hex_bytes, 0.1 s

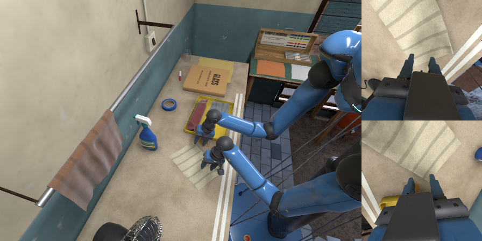R 101 916 641, -25 97 -2, -96 -25 9, 41. L 130 913 483, -25 97 3, 97 25 -7, 41. Base. Camera 1845, -1 75 66, 100 1 0

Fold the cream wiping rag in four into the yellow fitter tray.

81F7F17F882E7D28B188B7F87A78067BE8288A5895800800800
